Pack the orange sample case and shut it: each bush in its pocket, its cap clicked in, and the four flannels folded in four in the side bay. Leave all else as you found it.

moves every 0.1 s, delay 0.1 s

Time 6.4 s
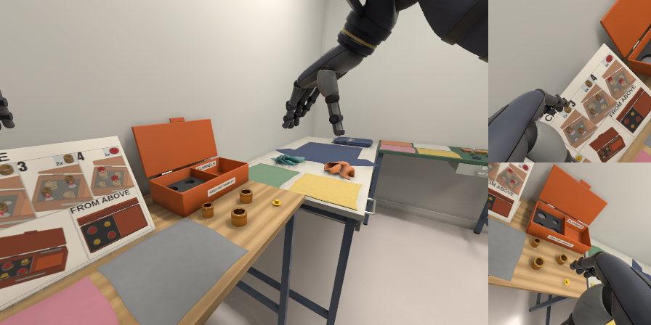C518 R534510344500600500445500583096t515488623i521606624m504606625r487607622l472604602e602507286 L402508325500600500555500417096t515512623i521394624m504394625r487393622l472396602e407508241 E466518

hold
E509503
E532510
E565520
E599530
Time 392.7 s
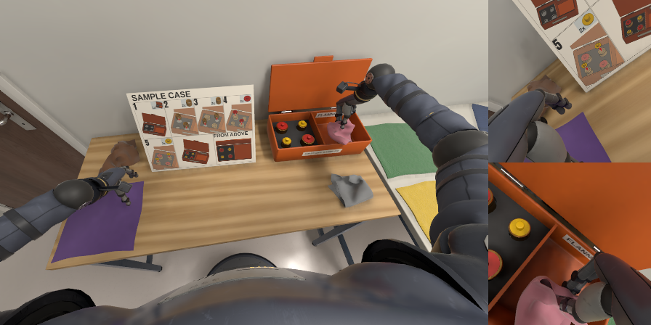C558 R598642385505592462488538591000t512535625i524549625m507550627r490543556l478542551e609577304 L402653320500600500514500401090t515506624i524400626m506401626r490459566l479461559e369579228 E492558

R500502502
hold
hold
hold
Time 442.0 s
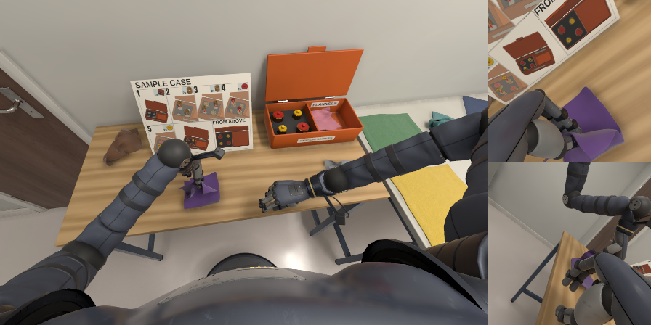C558 R523650301457590495411456488028t515525624i524568625m507568626r490540566l478539559e614556305 L463648324506591459514459410000t513464626i523453625m506451626r490457556l478459551e413617263 E492558

L497514518484500498500
L497513516486500498500
L498511513489500498500
L498506507493500499500t506460480
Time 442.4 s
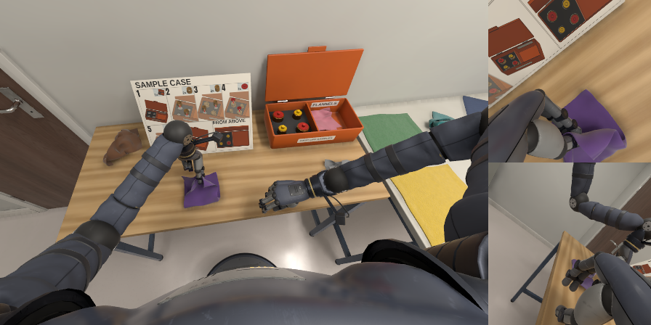C558 R523650301457590495411456488028t515525624i524568625m507568626r490540566l478539559e614556305 L462653330509580441512440421000t513464626i523453625m506451626r490457556l478459551e418614272 E492558

hold
hold
L500500499501500500500
hold
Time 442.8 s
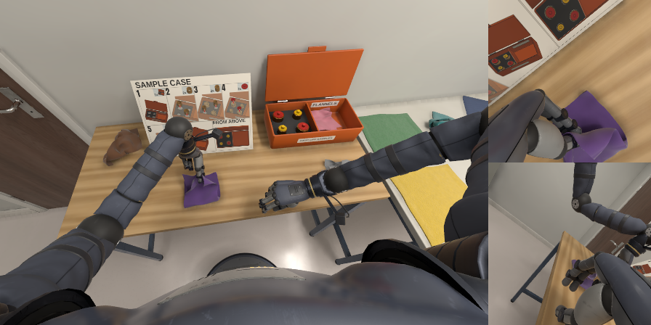C558 R523650301456590495411456488028t515525624i524568625m507568626r490540566l478539559e614556305 L462653330509579439512438422000t513464626i523453625m506451626r490457556l478459551e419614273 E492558

hold
hold
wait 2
L500502502495500499500
L499505505490500498500
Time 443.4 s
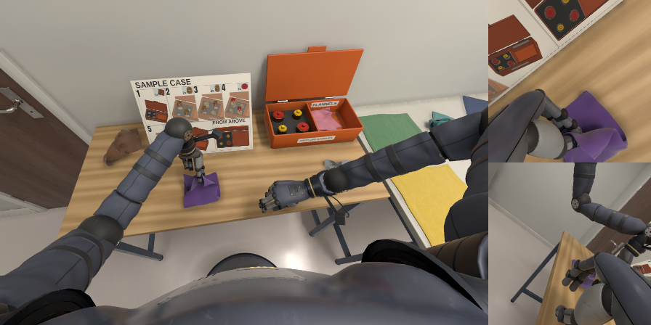C558 R523650301456590495411456488028t515525624i524568625m507568626r490540566l478539559e614556305 L462653330509579439512438422000t513464626i523453625m506451626r490457556l478459551e419614274 E492558

L499507507486500498500
L499508507485500498500e509486523
L499508506484500498500e507482525
L498507506485500498500e508481525
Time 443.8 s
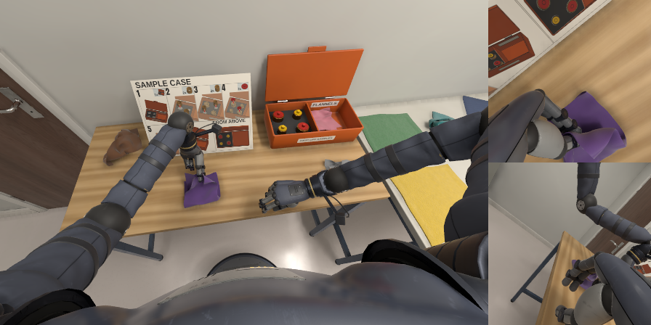C558 R523650301456590495411456488028t515525624i524568625m507568626r490540566l478539559e614556305 L462656332512564424510423437000t513464626i523453625m506451626r490457556l478459551e423608283 E492558

L499507506486500498500e510481524
L499506505488500498500e510482521
Le507489512
hold
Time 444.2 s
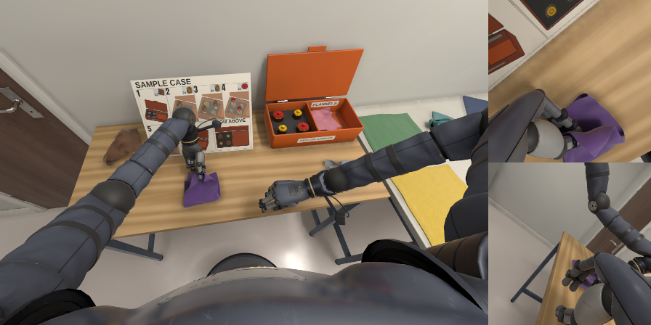C558 R523650301456590495411456488028t515525624i524568625m507568626r490540566l478539559e614556305 L461658334513547413507412453000t513464626i523453625m506451626r490457556l478459551e427601291 E492558

hold
hold
hold
hold
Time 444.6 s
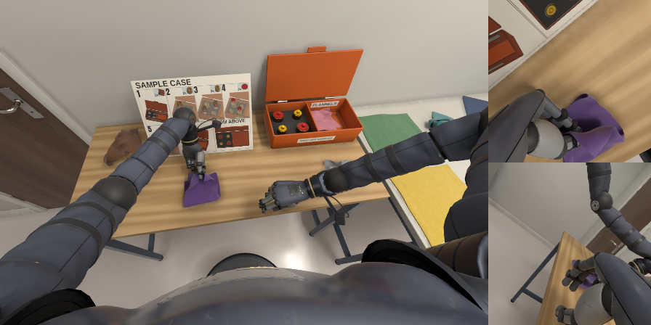C558 R523650301456590495411456488028t515525624i524568625m507568626r490540566l478539559e614556305 L461658334513547413507412453000t513464626i523453625m506451626r490457556l478459551e427602291 E492558

L500499500t506463482i495514493m498516490
L500498499t504480491i499502498m500503495r500502502l501501502e496498502
L500497498t502501498i501486501m500487499r500502507l501502505e494497502
Lt501511499i500485500m500482500r500502506l501502508e495497502
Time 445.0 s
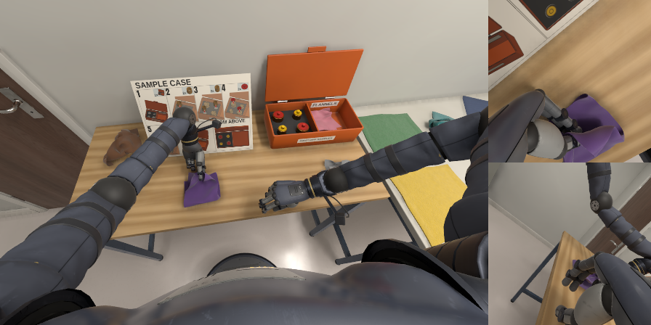C558 R523650301456590495411456488028t515525624i524568625m507568626r490540566l478539559e614556305 L461658334513548413507412453000t514463625i524451625m507449625r490459557l478459552e426601291 E492558

L500497499t501515500i499480500m499482500
L500497499t500513501i499487500m500490500r500500502e495496502
L500497498499500500500t500505500i500494500m500497500r500500502l500500502e494496502
L500497499m500501500r500500502e495496502
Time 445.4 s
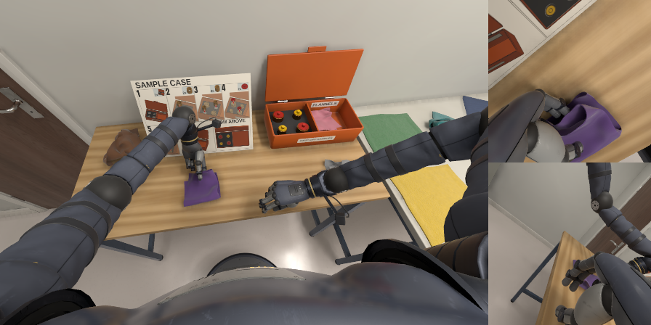C558 R523650301456590495411456488028t515525624i524568625m507568626r490540566l478539559e614556305 L461657333513548413507412453030t515475624i523431625m506430625r490460563l479461559e424600292 E492558

Lt500499500r500500502
L500499500r500500502
hold
hold
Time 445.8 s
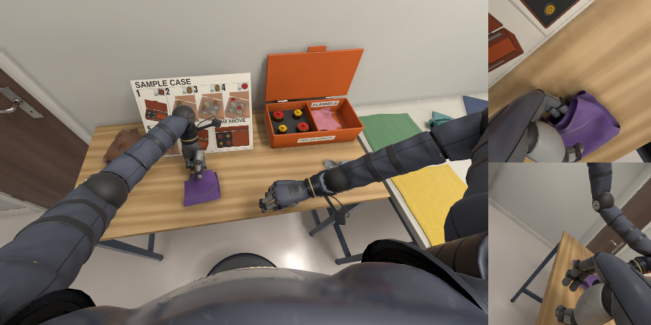C558 R523650301456590495411456488028t515525624i524568625m507568626r490540566l478539559e614556305 L462656333513547413507412454028t515475624i524431625m506431625r490460566l479461560e423599292 E492558

hold
L499499505502500500500
L498498510504500500500e498493504
L498496513505500501500e497490505
L497495513506500501500e495491504
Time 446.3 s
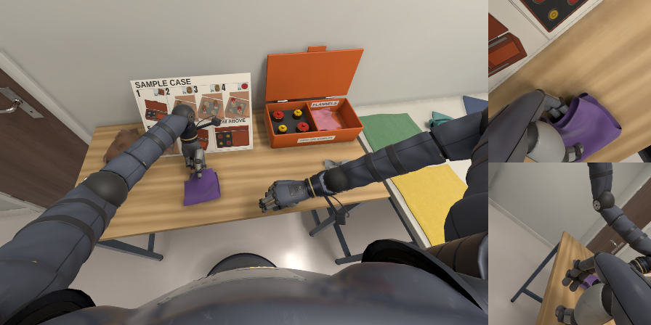C558 R523650301456590495411456488028t515525624i524568625m507568626r490540566l478539559e614556305 L461655336513550414507413450028t515475624i524431625m506431625r490460566l479461560e423597294 E492558

L497491513510500501500e489494501
L497487512513500502500
L496484508514502502500
L495483503513504501500
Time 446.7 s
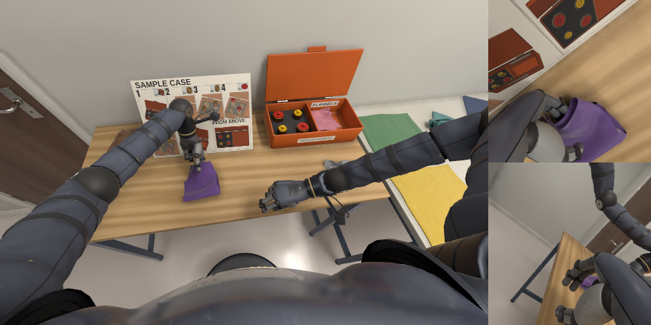C558 R523650301456590495411456488028t515525624i524568625m507568626r490540566l478539559e614556305 L460652341511563423509422438028t515475624i524431625m506431625r490460566l479461560e417595293 E492558

L493481498514505500500
L492479495515507500500
L491478494515507501500
L491478493515507501500
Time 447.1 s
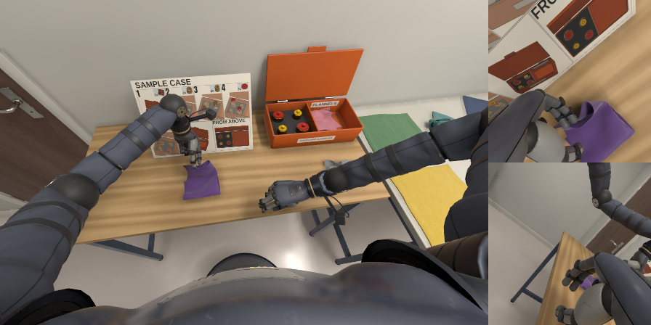C558 R523650301456590495411456488028t515525624i524568625m507568626r490540566l478539559e614556305 L457644341504578438503438422028t515475624i524431625m506431625r490460566l479461560e406594287 E492558

L492479493514507500500
L493481494512507500500
L494484496510506500500
L495489497508504500500
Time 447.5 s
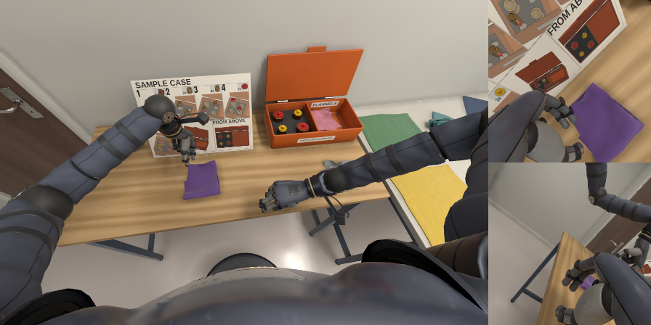C558 R523650301456590495411456488028t515525624i524568625m507568626r490540566l478539559e614556305 L453636339498589455496454411028t515475624i524431625m506431625r490460566l479461560e397593281 E492558

L497494498504502500500
hold
hold
hold
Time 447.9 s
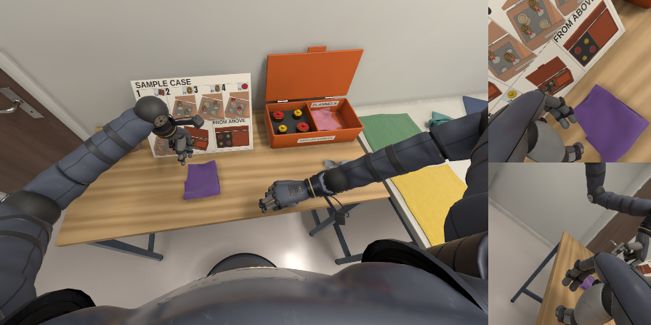C558 R523650301456590495411456488028t515525624i524568625m507568626r490540566l478539559e614556305 L452634339497591460493460409028t515475624i524431625m506431625r490460566l479461560e395592280 E492558

L502507503499498500500
L503514505499496500500
L504520506498495500500
L505523507498494500500
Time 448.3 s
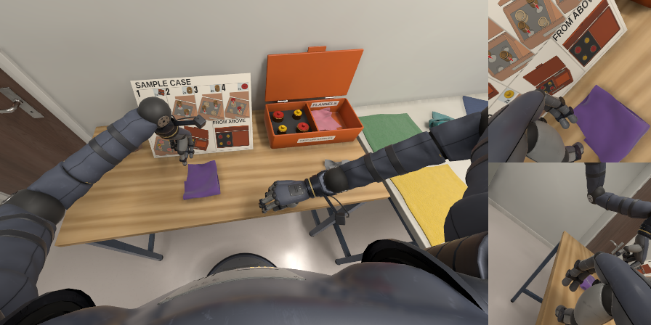C558 R523650301456590495411456488028t515525624i524568625m507568626r490540566l478539559e614556305 L453637340499591458497458409028t515475624i524431625m506431625r490460566l479461560e398594280 E492558

L506525508498493500500
L506525508498493500500
L506525508498493500500
L505526508498493500500
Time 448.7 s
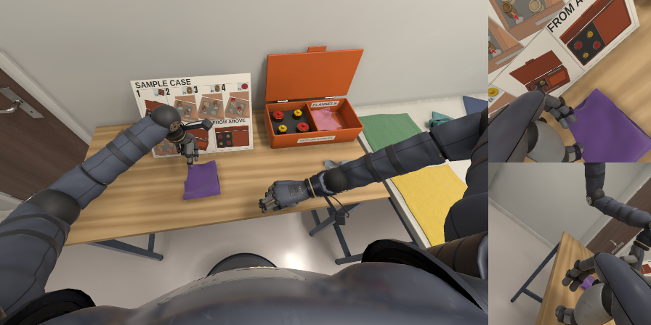C558 R523650301456590495411456488028t515525624i524568625m507568626r490540566l478539559e614556305 L455648344503589455505455411028t515475624i524431625m506431625r490460566l479461560e404598282 E492558

L504526506499494500500
L503525504
L503521502500498500500
L502516500e504502501
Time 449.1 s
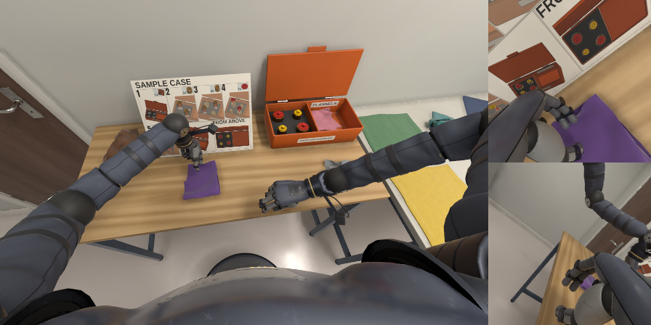C558 R523650301456590495411456488028t515525624i524568625m507568626r490540566l478539559e614556305 L457659346506588454511453412028t515475624i524431625m506431625r490460566l479461560e408601282 E492558

L501509500
hold
hold
hold
L500500497i500499501
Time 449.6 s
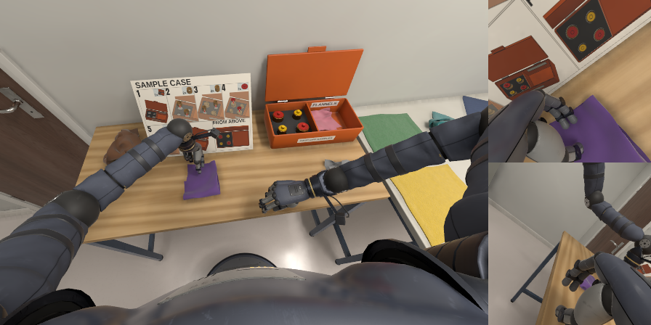C558 R523650301456590495411456488028t515525624i524568625m507568626r490540566l478539559e614556305 L458662346507588454512453413028t515475624i524432625m506432625r490460566l479461560e409601282 E492558

L500500494
L501500492
L501501492i499500500
L501501492
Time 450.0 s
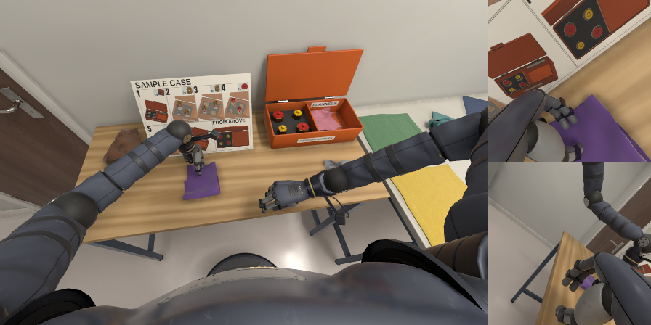C558 R523650301456590495411456488028t515525624i524568625m507568626r490540566l478539559e614556305 L458662344507588454512453412028t515475624i524432626m506432625r490460566l479461560e407602281 E492558

L500501493
L501500493i500499500
L501500492
L501500492
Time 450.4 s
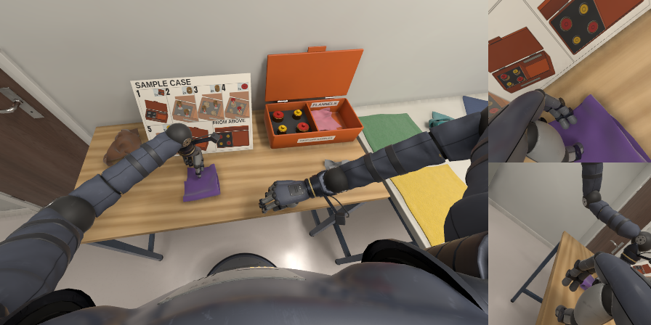C558 R523650301456590495411456488028t515525624i524568625m507568626r490540566l478539559e614556305 L458662341507588454512453412028t515475624i523432625m506432625r490460566l479461560e406603279 E492558

L501500493
L501501493
L501501493i501499500
L501500492
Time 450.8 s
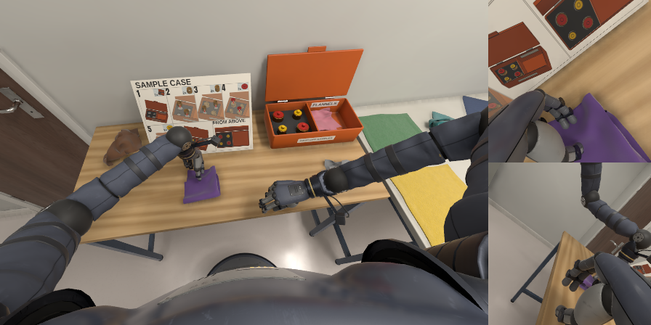C558 R523650301456590495411456488028t515525624i524568625m507568626r490540566l478539559e614556305 L459662338507588454512453412028t515475624i523432625m506432625r490460566l479461560e405603277 E492558

L501500492i501499501
L501500493
L501500493
hold
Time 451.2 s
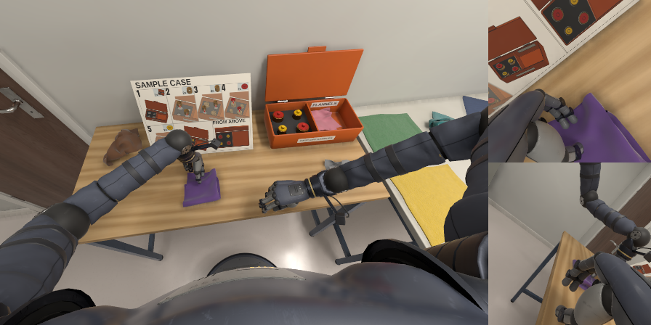C558 R523650301456590495411456488028t515525624i524568625m507568626r490540566l478539559e614556305 L459662335507588454512453412028t515475624i524432626m506432625r490460566l479461560e404604276 E492558

Li500499500
hold
hold
L500495499
L500488497i500499500
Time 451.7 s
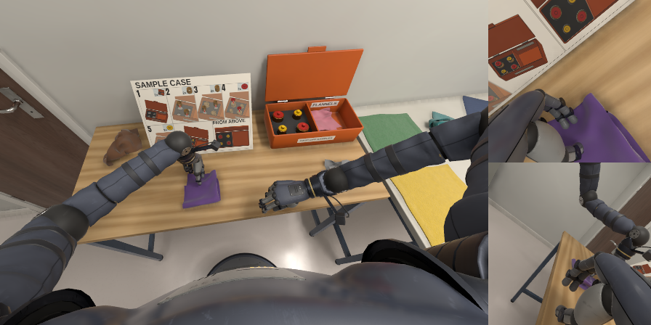C558 R523650301456590495411456488028t515525624i524568625m507568626r490540566l478539559e614556305 L459661334507588454512453413028t515475624i524431626m506432625r490460566l479461560e403604275 E492558

L500483492
L501484485
L502490478i500501500
L502496474
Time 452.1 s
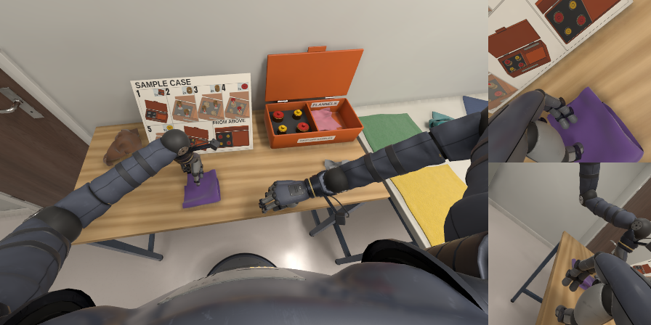C558 R523650301456590495411456488028t515525624i524568625m507568626r490540566l478539559e614556305 L460655328507589454512454412028t515475624i524431626m506432625r490460566l479461560e400603273 E492558

L502499472
L502499473
L503503474
L502507477e493502489
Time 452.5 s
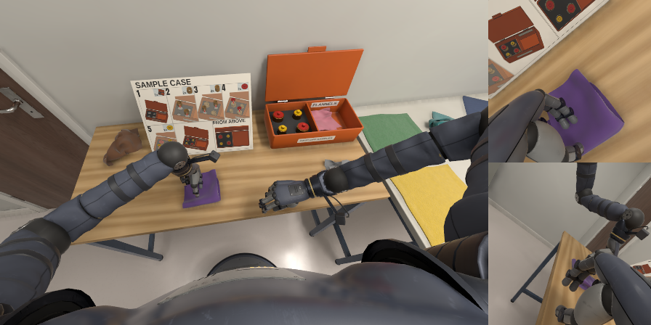C558 R523650301456590495411456488028t515525624i524568625m507568626r490540566l478539559e614556305 L461655317507589454512453412028t515475624i524432626m506432625r490460566l479461560e397605267 E492558

L502511484e496502492
L501513492
L501509497
L500503499
